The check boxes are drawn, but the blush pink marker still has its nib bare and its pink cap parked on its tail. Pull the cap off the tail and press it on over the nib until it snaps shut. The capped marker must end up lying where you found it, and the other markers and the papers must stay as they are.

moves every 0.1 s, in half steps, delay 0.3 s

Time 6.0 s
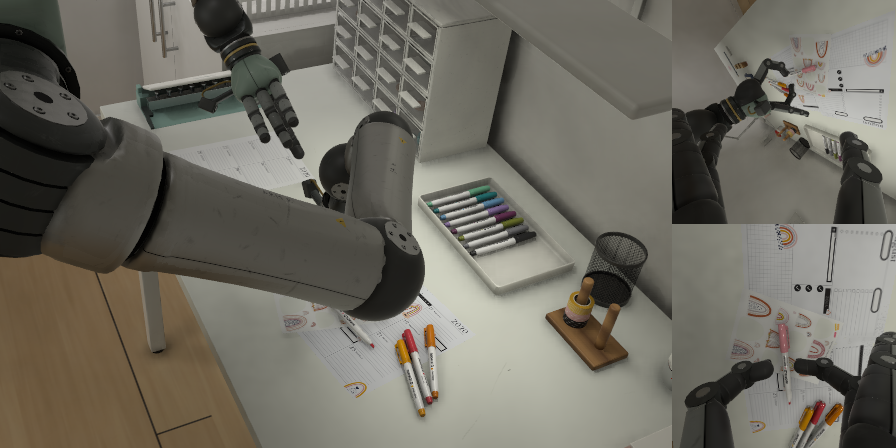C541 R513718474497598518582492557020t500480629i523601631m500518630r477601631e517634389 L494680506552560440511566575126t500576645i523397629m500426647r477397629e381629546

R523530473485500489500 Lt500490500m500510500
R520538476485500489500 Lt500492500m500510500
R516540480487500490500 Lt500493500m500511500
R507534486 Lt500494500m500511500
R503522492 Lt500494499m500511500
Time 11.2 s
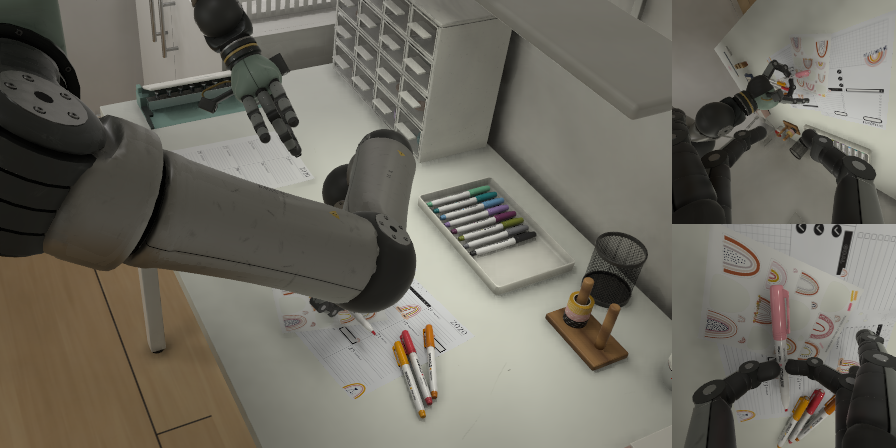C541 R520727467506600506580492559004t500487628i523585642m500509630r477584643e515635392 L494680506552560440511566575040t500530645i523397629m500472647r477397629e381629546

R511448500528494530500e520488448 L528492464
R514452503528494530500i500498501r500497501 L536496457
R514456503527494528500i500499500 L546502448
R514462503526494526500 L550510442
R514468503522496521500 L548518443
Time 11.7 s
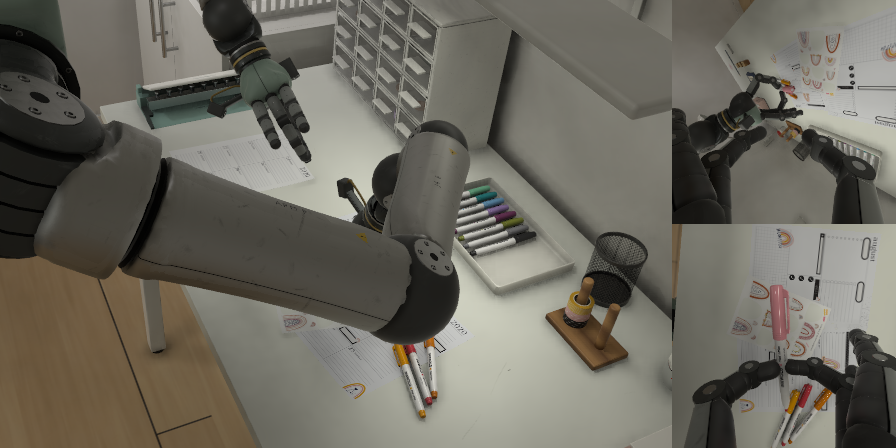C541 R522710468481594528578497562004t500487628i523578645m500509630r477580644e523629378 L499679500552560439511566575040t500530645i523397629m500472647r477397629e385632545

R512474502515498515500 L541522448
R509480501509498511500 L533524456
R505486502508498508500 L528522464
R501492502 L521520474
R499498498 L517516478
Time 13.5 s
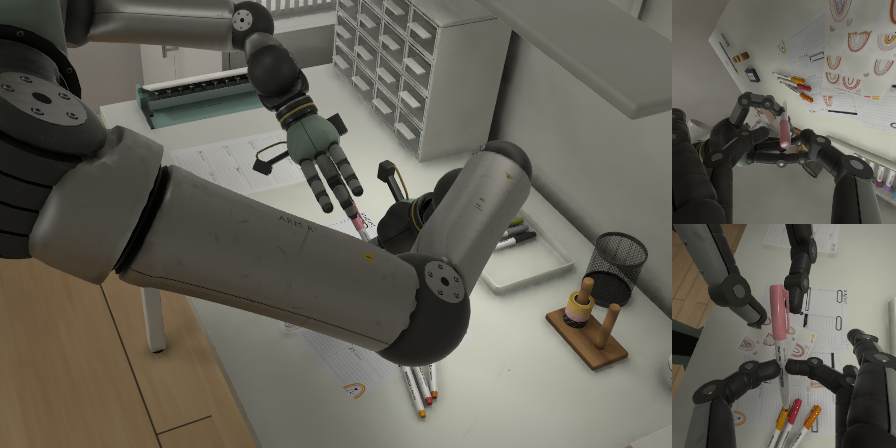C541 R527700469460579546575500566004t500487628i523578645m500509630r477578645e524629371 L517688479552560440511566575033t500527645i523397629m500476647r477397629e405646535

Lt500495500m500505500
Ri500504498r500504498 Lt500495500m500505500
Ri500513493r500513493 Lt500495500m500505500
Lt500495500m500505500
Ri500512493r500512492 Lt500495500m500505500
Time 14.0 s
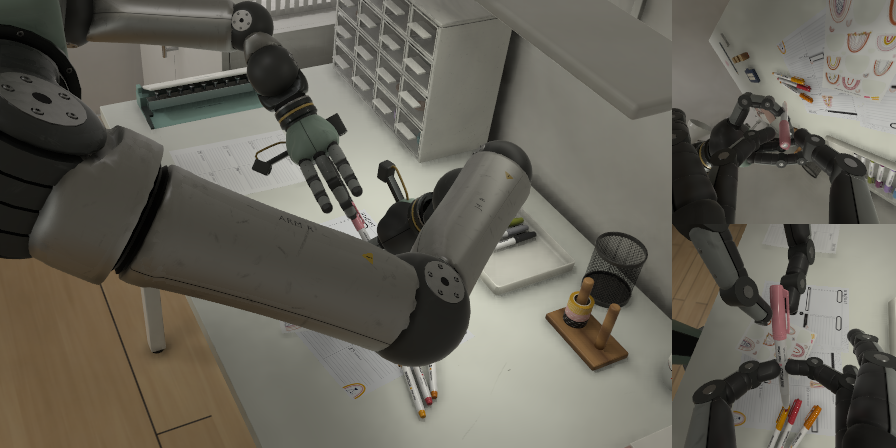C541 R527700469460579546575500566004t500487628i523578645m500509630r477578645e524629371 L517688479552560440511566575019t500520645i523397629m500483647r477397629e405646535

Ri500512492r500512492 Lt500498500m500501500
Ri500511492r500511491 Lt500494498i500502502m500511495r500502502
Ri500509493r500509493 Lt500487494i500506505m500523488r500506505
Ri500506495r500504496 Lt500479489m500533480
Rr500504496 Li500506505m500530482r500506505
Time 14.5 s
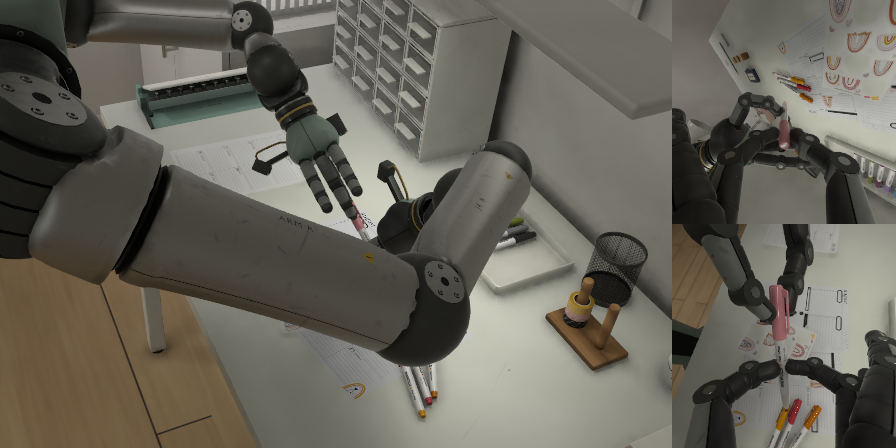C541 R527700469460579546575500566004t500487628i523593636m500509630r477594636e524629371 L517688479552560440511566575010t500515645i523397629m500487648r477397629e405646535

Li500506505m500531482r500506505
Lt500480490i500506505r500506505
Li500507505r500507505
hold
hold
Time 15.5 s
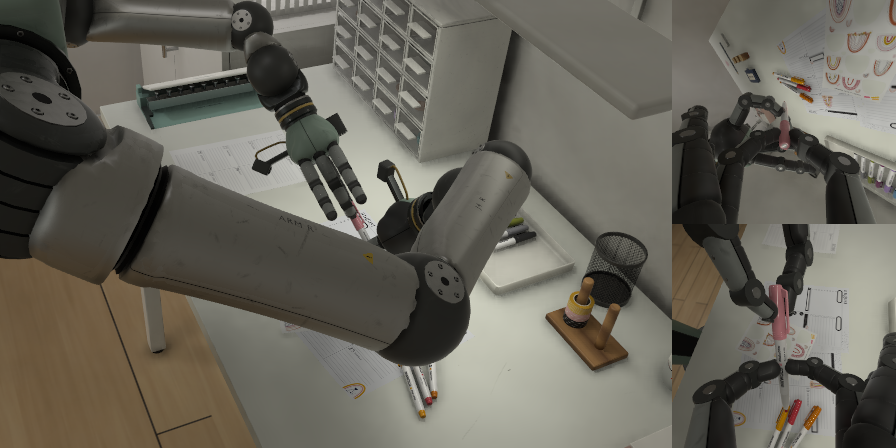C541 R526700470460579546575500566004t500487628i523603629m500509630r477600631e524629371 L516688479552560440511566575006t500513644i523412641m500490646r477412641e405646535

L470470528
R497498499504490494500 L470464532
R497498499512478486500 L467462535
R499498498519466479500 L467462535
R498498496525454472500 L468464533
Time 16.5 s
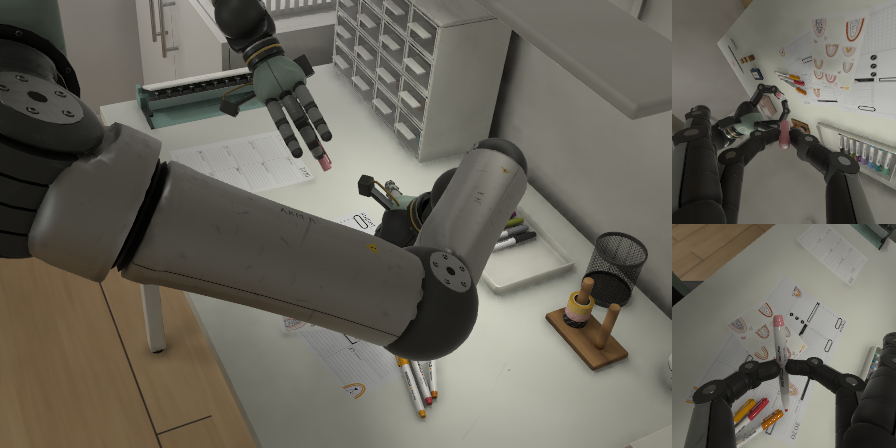C541 R526700469461580546543472586004t500487628i523603629m500509630r477600631e525626371 L504673494553560440511565575006t500513644i523413642m500490646r477413642e392634544

R498498496542418454500
R497498497543418454500
R497498499543418454500 L499498498
R499498498542418454500 L502502495
R499498498542418454500 L507506491
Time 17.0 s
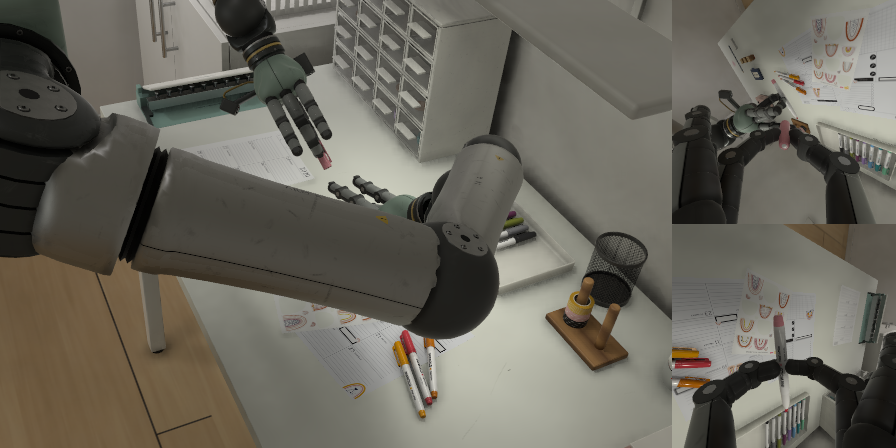C541 R526700469460580546448440561004t500487628i523603629m500509630r477600631e528619371 L504673495552560440511566575006t500513644i523413642m500490646r477413642e391634544

R499498498542420454500e508470510 L511510485
R499498498542420454500 L516514480
R498498496537428459500 L516516480
R498500496532440467500 L513514484
R499498498524454475500 L510510487
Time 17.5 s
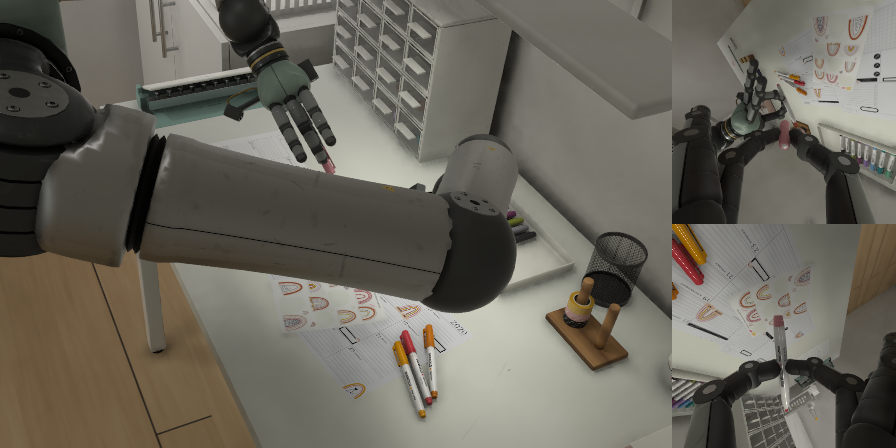C541 R527700470460580546408466480004t500487628i523603629m500509630r477600631e531612371 L506675493552560439511566575006t500513644i523413642m500490646r477413642e393635543

R497498497518466481500 L508506488
R497498499511482489500 L505504491
L502502495
L498500496
R498498496500500500500
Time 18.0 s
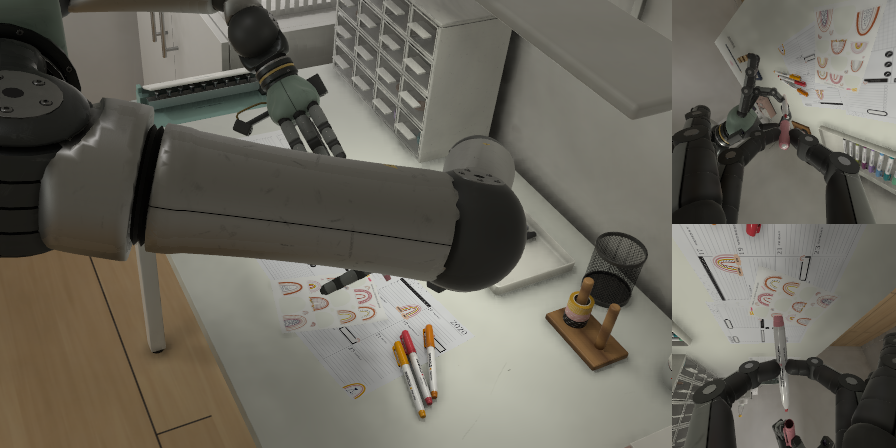C541 R526700469460579546424499435004t500487628i523603629m500509630r477600631e532606373 L509679489552560439511566575006t500513644i523413642m500490646r477413642e397638541

hold
hold
L500502496498502501500
L503508492
L508510488
L512512482
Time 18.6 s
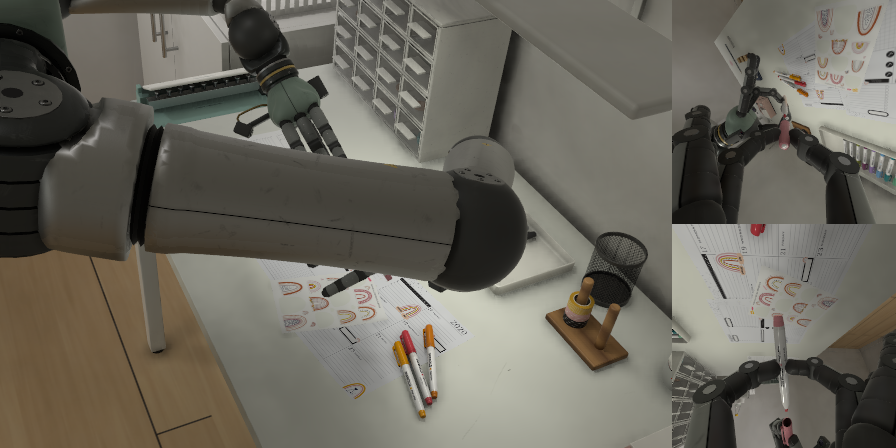C541 R526700469460580546424500435004t500487628i523603629m500509630r477600631e532606372 L509679489552560440511566575006t500513644i523413642m500490646r477413642e397639541

L513516479
L515518479
L515518479
L516516480
L512514482
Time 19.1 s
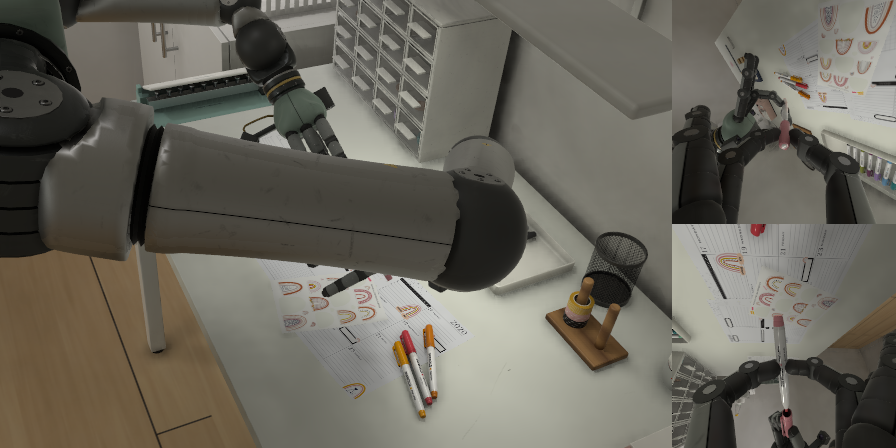C541 R527700469460580546424500435004t500487628i523603629m500509630r477600631e532606372 L512683486552560438511566574006t500513644i523413642m500490646r477413642e400641539

L511512485
L508510488
L507506491
L505506491
L503506492
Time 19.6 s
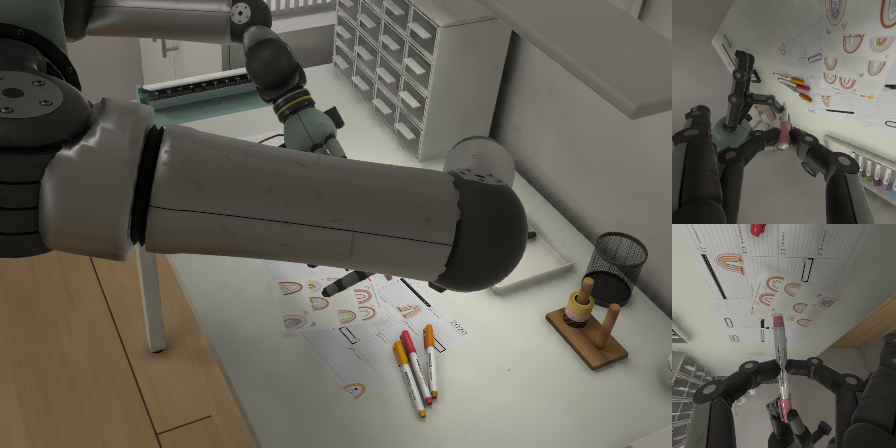C541 R527700469460580546424500435004t500487628i523603629m500509630r477600631e532606372 L515687482552560439511566574006t500513644i523413642m500490646r477413642e405645536

R496496502502498499500 L502506490
L504506490
L504506490
L502506490
hold
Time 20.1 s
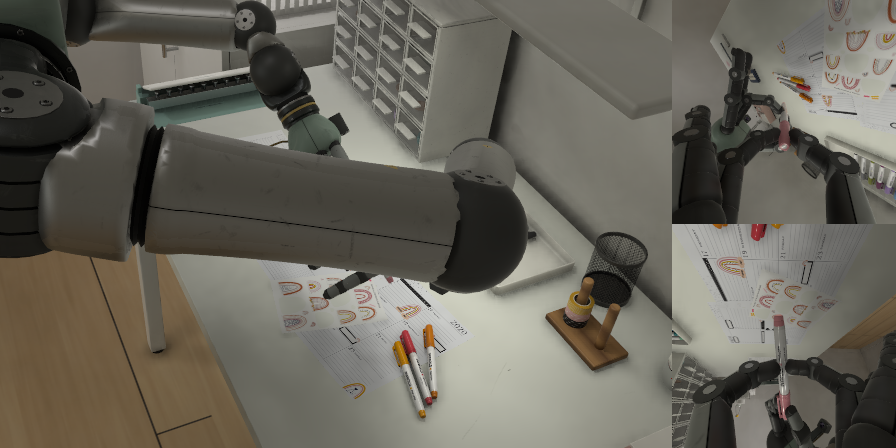C541 R527700469461580546424500435004t500487628i523603629m500509630r477600631e532606372 L517689480552560439511566574006t500513644i523413642m500490646r477413642e406646535

hold
hold
L497500497
L494496500
L493494503
L493494503
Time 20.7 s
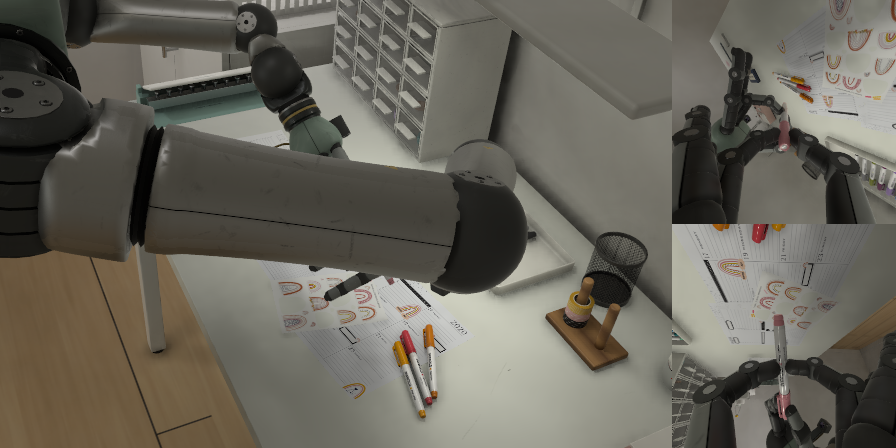C541 R527701468461580546424500435004t500487628i523603629m500509630r477600631e532606372 L518689479552560439511566574006t500513644i523413642m500490646r477413642e407646534

hold
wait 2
Lt500490496m500517493
Lt500499500m500501500
Lt500501500m500499500
hold
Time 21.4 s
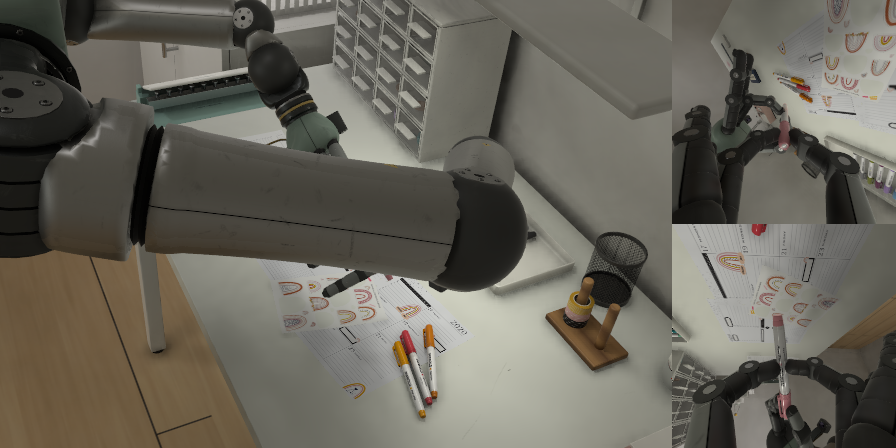C541 R527700469460580546425500434004t500487628i523603629m500509630r477600631e532606372 L516688480552560439511566574007t500514644i523413642m500489647r477413642e405645535

Lt500501499m500500499
hold
Lt500505500i500499499m500496500r500499499
Lt500510501i500492494m500489500r500492494
Lt500513501i500491494m500486500r500491494
Lt500513501i500489492m500487500r500489492
Lt500513500i500491493m500489500r500491493
Lt500513500m500489500
Lt500513500m500489500
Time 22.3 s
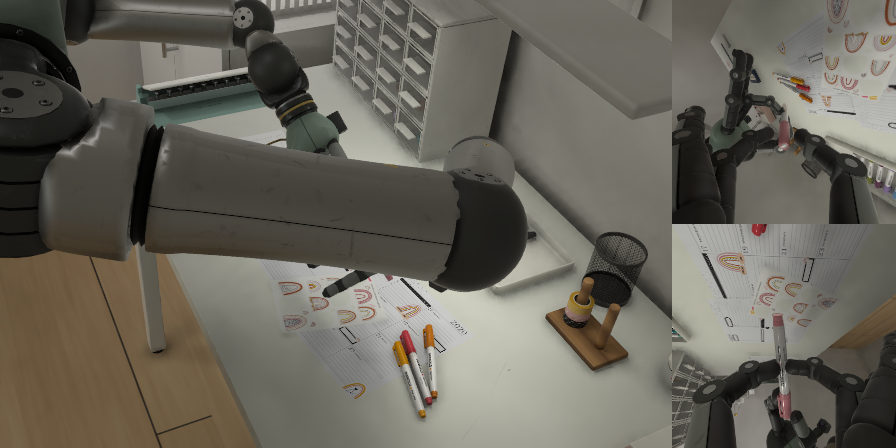C541 R527700469461580546425500434004t500487628i523603629m500509630r477600631e532606372 L516688480552560439511566574022t500521645i523410639m500481646r477410639e405645535

Lt500512500i500497497m500489500r500497497
Lt500508500m500492500
Lt500504500i500498498r500498498
Li500496497r500496497
hold
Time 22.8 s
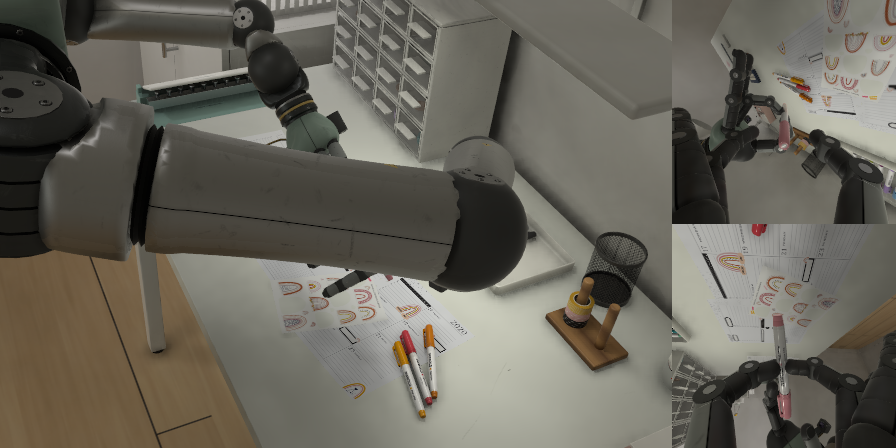C541 R527700469461580546425500434004t500487628i523603629m500509630r477601631e532606372 L516688480552560439511566574058t500539645i523399631m500463647r477399631e405645535

Li500498498r500498498
hold
L494494502
L490488508
L484480518
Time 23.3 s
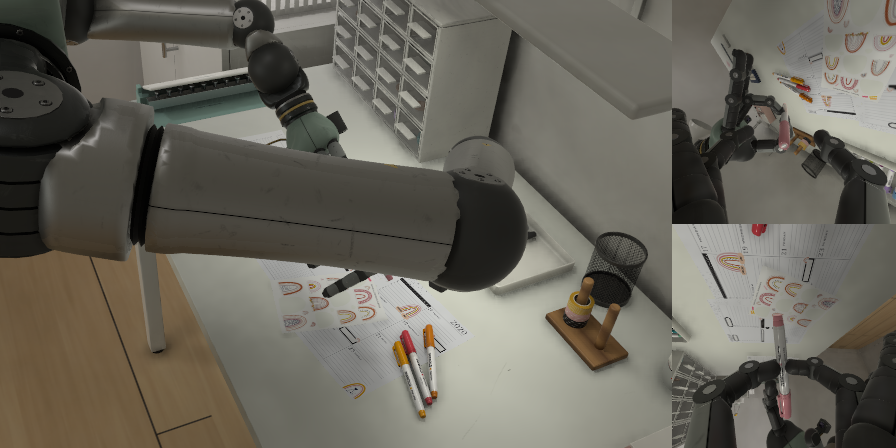C541 R527700469461580546425500434004t500487628i523603629m500509630r477601631e532606372 L516688480552560439511566574069t500544645i523397629m500457647r477397629e405645535

L475474528
R497498497496504502500 L464468539
R495500498491512504500 L455466547
R492502497486522508500 L451468553
R491506495480532510500 L451472553
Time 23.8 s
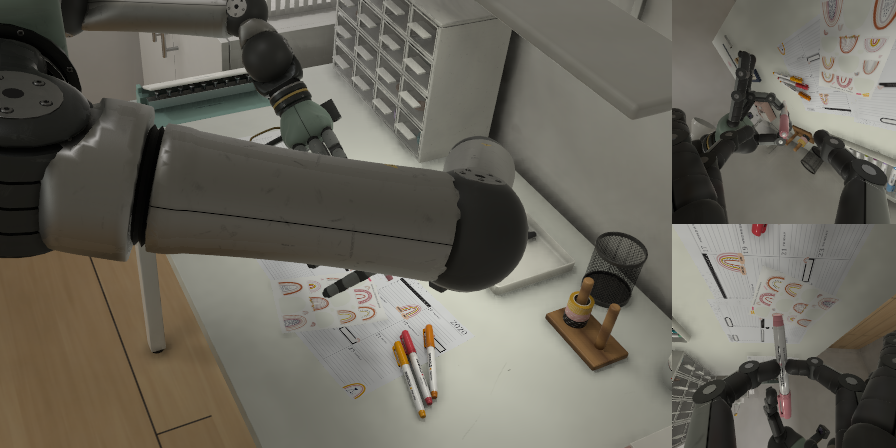C541 R527700469460580546425500434004t500487628i523603629m500509630r477601631e532606372 L514685484552560439511566574069t500544645i523397629m500457647r477397629e402642538

R493506494473544513500 L456478549
R491508495468556516500e498508510 L461486542
R491510495464564517500 L467490535
R491510495464568517500 L473494529
R491512495466572517500 L479496522
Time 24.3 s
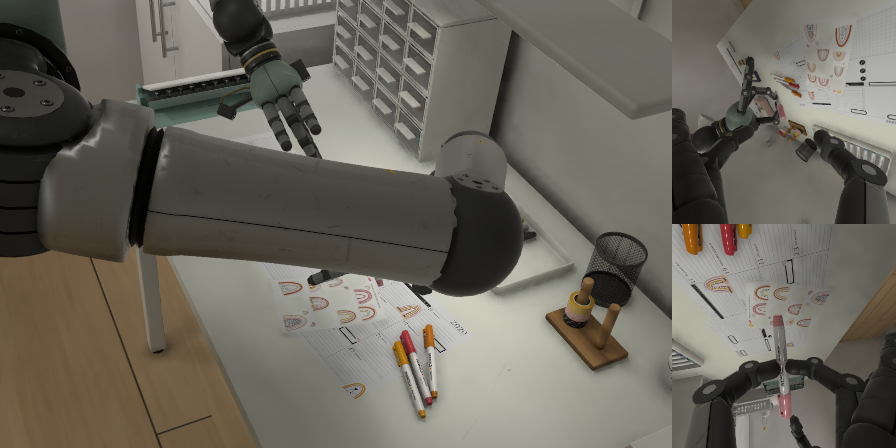C541 R525701469464583543413487452004t500487628i523603629m500509630r477601631e531608373 L502677498552560439511566574069t500544645i523397629m500457647r477397629e389633545

R491512495466574517500 L484498513
R491512495467576514500 L492496506
R492512497469578513500
R494512496472576512500
R494514496473576509500e489516526
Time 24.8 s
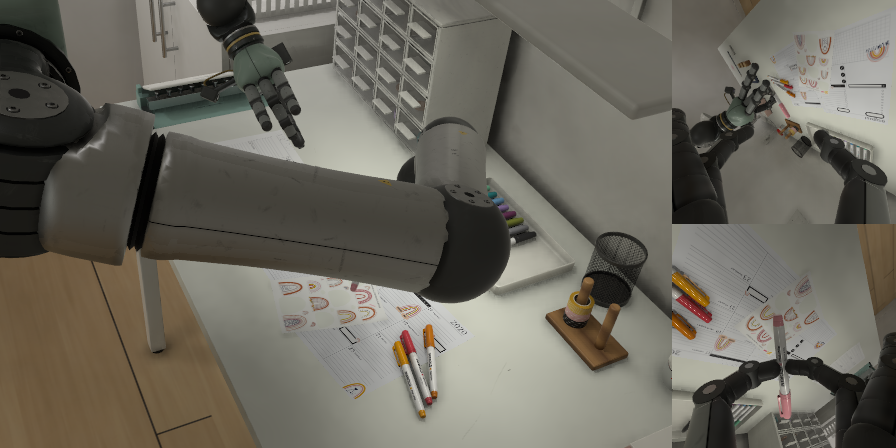C541 R523705468475591534410465527004t500487628i523603629m500509630r477601631e530613375 L494676507552560439511566574069t500544645i523397629m500457647r477397629e382627547

R494514496474578506500e489514526
R493514499478580505500e487520525
R493516499480582504500e484524524
R494518496482580503500e482524529
R494520496483582501500e480524530
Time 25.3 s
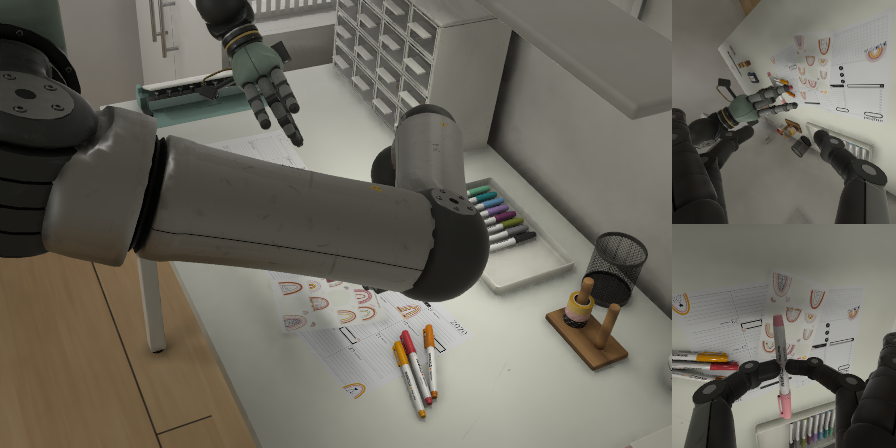C541 R522709467486596523459473587004t500487628i523603629m500509630r477601631e527618381 L494676507552560439511566574069t500544645i523397629m500457647r477397629e382627547

R493522499485582500500e479524533
R495524498486582497500
R494528496490580496500
R492534497491570495500e480514530
R494546496494554496500e483510531
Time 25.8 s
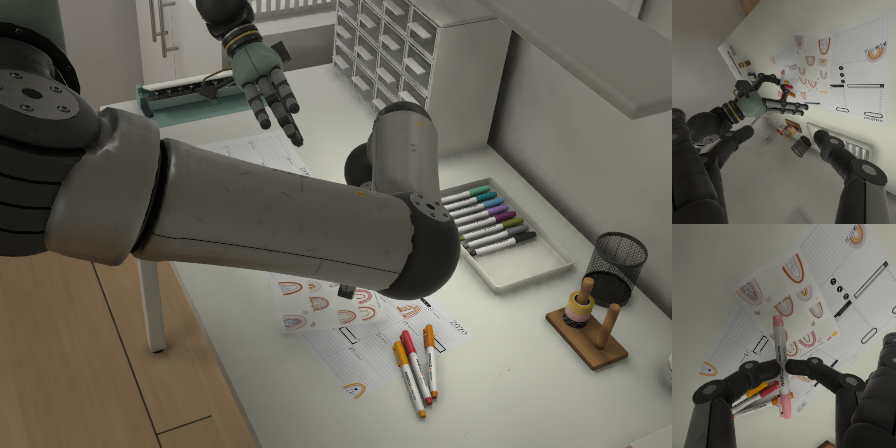C541 R521714467497599514527487595004t500487628i523603629m500509630r477601631e523625388 L494675507552560439511566574069t500544645i523397629m500457647r477397629e382627547

R497548499498534494500e481516521
R497550497
R497540497
R498530496
R499516498
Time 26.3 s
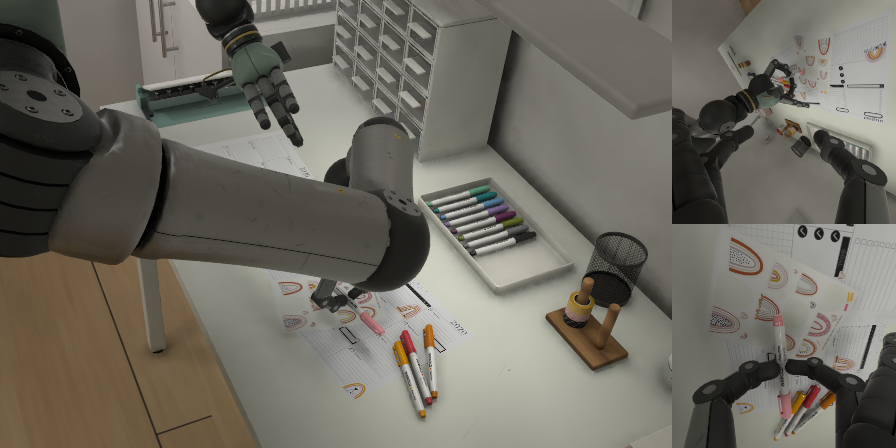C541 R520725467506600505579493561004t500487628i523603629m500509630r477601631e517630395 L494676507552560439511566574069t500544645i523397629m500457647r477397629e382627547

R498510496
R498504496
hold
R499498498
hold
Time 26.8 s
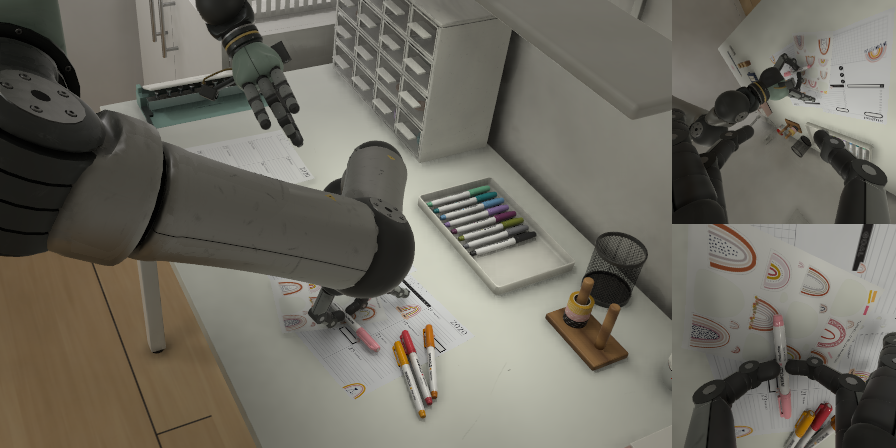C541 R520734467507600504580492559004t500487628i523603629m500509630r477601631e515634396 L494675507552560439511566574069t500544645i523397629m500457647r477397629e382627547

R499498498501502502500
hold
R499498498500500500500
Rt500506497m500489494r500502498
R499496498t500500501m500499500r500501500
Rt500499500m500501500
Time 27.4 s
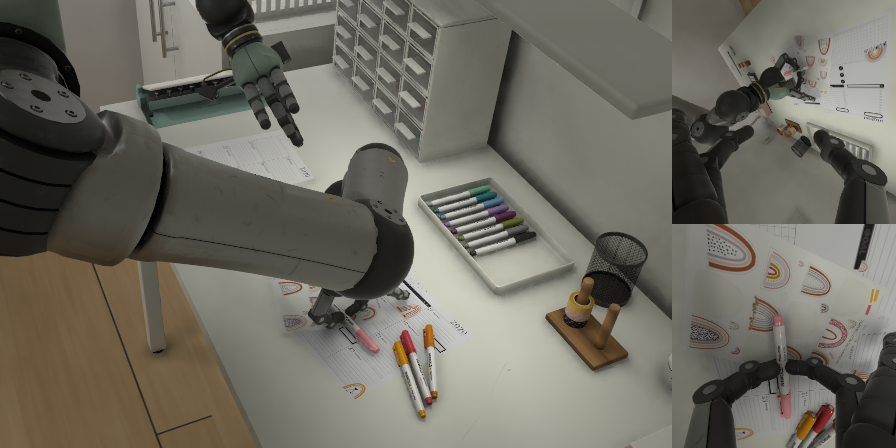C541 R520734467506600505581492559004t500487628i523603629m500509630r477601631e514634396 L494676507552560439511566574069t500544645i523397629m500457647r477397629e382627547

hold
Rt500499499m500501499r500499501
Rt500498499m500501499r500498502
R498492496t500495500m500505500
R498484496t500492500m500509500r500501499
R500472496t500490501m500512501r500503498
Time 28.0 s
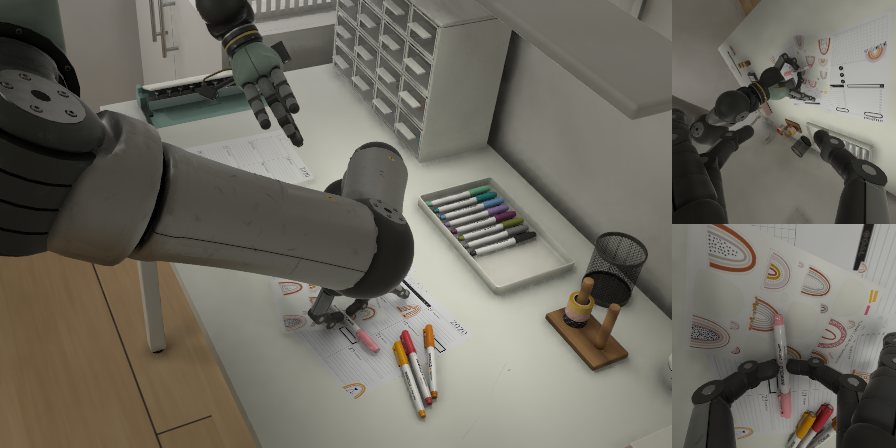C541 R520734467506600504581492559006t500486629i523603629m500510631r477601630e514634396 L494675507552560439511566574069t500544645i523397629m500457647r477397629e382627547

R500458496t500488500m500512500
R499442492502500499500t500488500m500512500
R497428488506500498500m500509500e529468477
R497428482512500497500r500502498e536466457
R494436476524500494500e534480425
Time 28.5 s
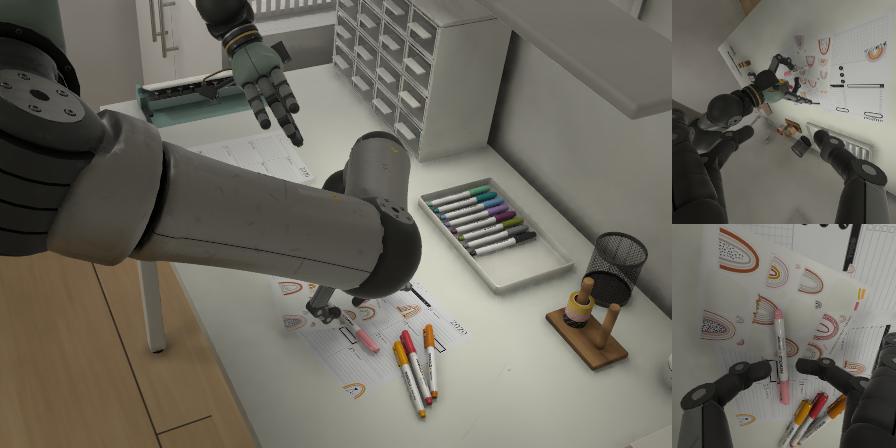C541 R520728466506600505581492559027t500476629i523603629m500521631r477602630e516632394 L494675507552560439511566574069t500544645i523397629m500457647r477397629e382627547

R493450473531500491500t500499501
R492458471533500491500
R491466469534500492500
R491472469532500493500
R491476469527500493500i500500501
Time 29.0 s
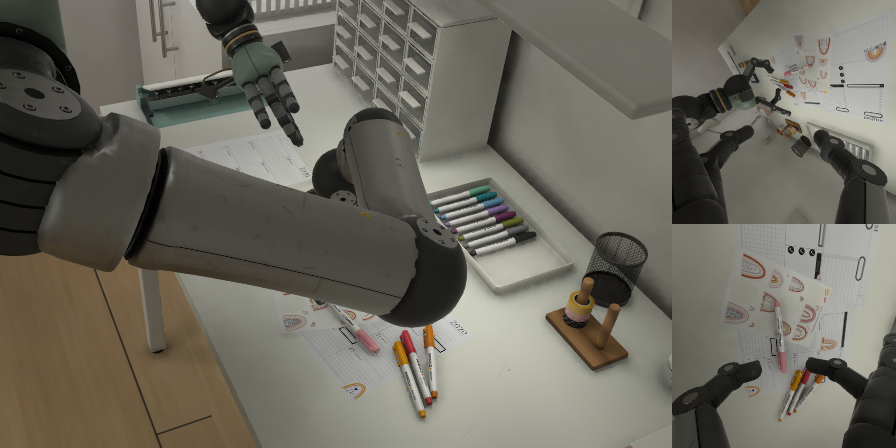C541 R519711462512597521580478556045t500468628i523603629m500530631r477601631e525626377 L494675508552560439511566574069t500544645i523397629m500457647r477397629e382627547

R492480471526500494500
R493486473520500496500
R494490476512500497500
R496494484508500499500
R497498493
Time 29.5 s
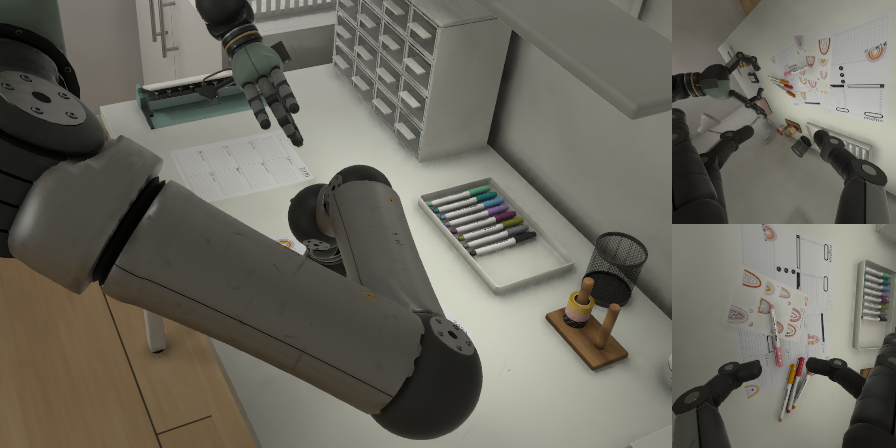C541 R516703455519587546577458547045t500468629i523604628m500530631r477601631e524628349 L494675507552560439511566574069t500544645i523397629m500457647r477397629e382627547

hold
hold
hold
hold
hold
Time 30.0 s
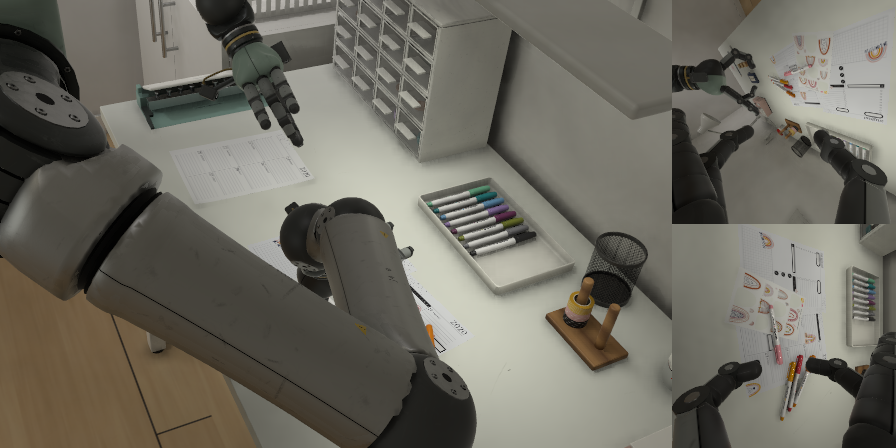C541 R515702452520583552577454545045t500468629i523602630m500530631r477601631e521628341 L494676507552560439511566574069t500544645i523397629m500457647r477397629e382627547

hold
hold
hold
hold
hold
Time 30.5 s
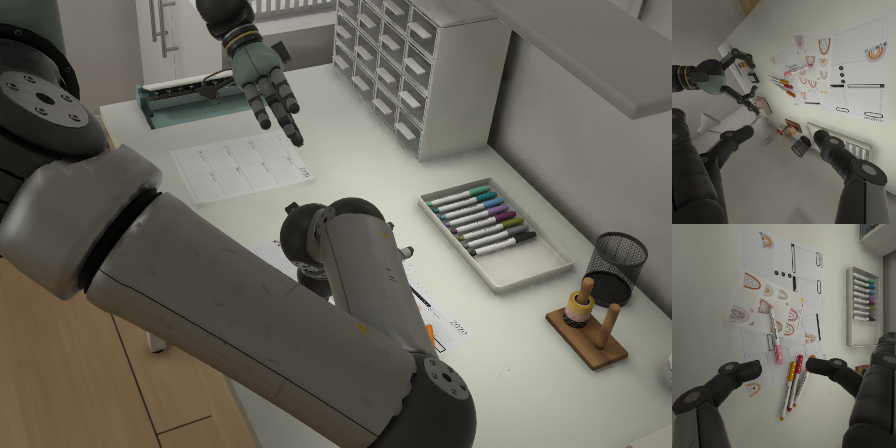C541 R515702452520583552577454545045t500468629i523602630m500530631r477601631e521628341 L494675507552560439511566574069t500544645i523397629m500457647r477397629e382627547

hold
hold
hold
hold
hold
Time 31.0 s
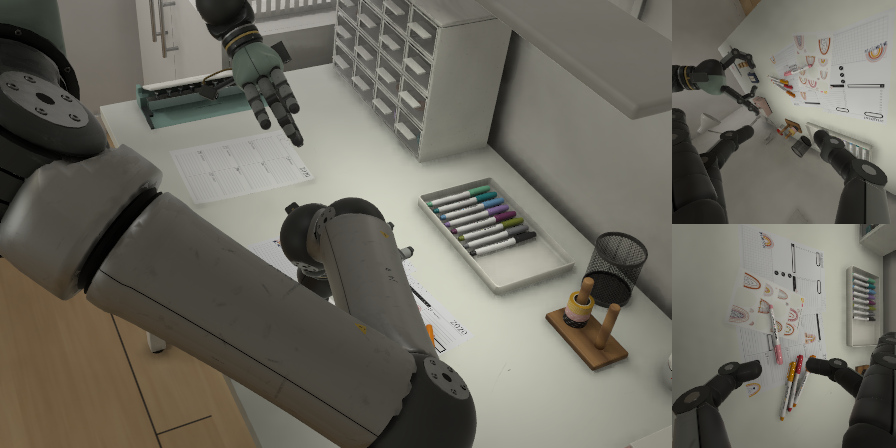C541 R516702452520583552577454545045t500468629i523602630m500530631r477601631e521628341 L494675507552560439511566574069t500544645i523397629m500457647r477397629e382627547

done
